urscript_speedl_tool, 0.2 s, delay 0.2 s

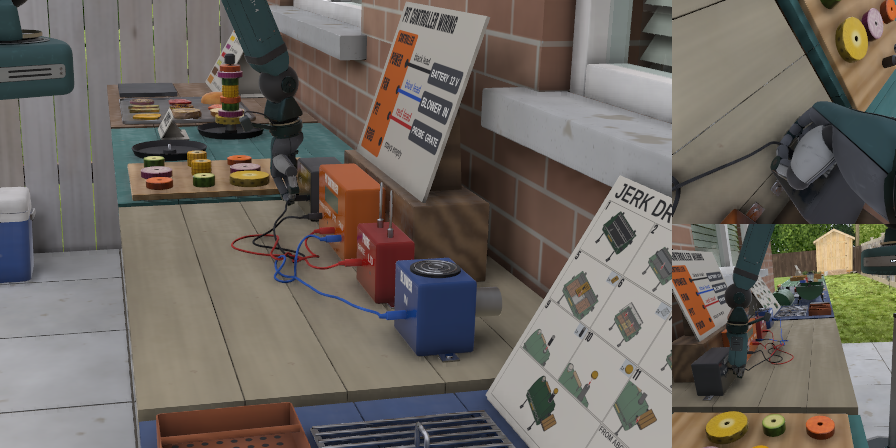R -75 483 1905, 33 81 -48, -19 56 81, 0, tips 19 39 104, 19 53 107, 7 44 65. Base. Camera 514, 0 26 96, 100 -1 0

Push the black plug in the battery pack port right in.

speedl(in_tool([-0.004, 0.001, -0.003, 0.00, 0.00, 0.00]), a=5)
rq_move(255)
set_thumb([0.000, 0.000, 0.000])
set_index([0.000, 0.000, 0.000])
set_middle([0.000, 0.003, -0.005])
set_base([0.000, 0.000, 0.00])
